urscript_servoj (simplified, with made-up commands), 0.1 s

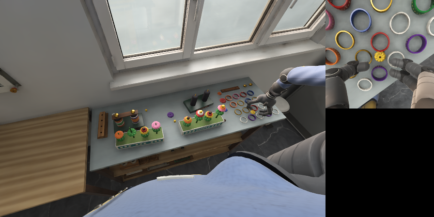R joints 90 81 -133 80 -46 6 -132, 500 -868 781, 1 0 -100, -72 -69 -1, 49, tips 0 -36 160, 15 35 162, -15 35 162. Torso joints 849. Base. Head -15 55. Camera 123 -30 1654, 55 -14 -82, -26 -97 -1
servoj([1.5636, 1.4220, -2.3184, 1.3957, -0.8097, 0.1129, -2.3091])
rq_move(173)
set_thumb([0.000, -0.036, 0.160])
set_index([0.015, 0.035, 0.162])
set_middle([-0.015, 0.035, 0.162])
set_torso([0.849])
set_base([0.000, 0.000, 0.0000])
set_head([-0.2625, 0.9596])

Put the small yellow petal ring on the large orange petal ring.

servoj([1.5013, 1.4062, -2.2700, 1.3664, -0.7985, 0.1249, -2.2524])
rq_move(187)
set_thumb([0.000, -0.032, 0.159])
set_index([0.015, 0.031, 0.160])
set_middle([-0.015, 0.031, 0.160])
set_torso([0.848])
set_base([0.000, 0.000, -0.0004])
set_head([-0.2601, 0.9588])
